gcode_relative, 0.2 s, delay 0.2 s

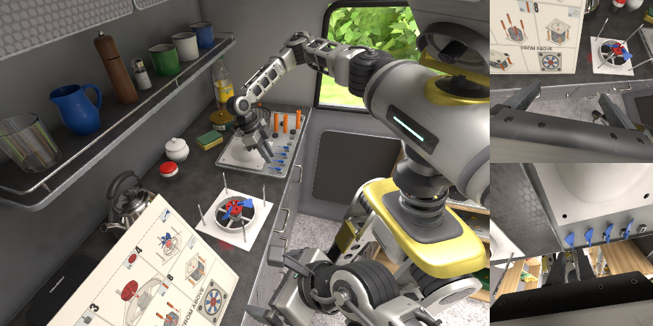R 271 -331 932, -40 24 -89, -52 -86 0, 22. L 389 106 1002, 43 -47 -77, -74 -67 0, 110. Base. Camera 441 306 1491, -10 -74 -66, -98 20 -8

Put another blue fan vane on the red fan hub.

T1 G91 G1 X-0.4 Y-0.2 Z-0.7
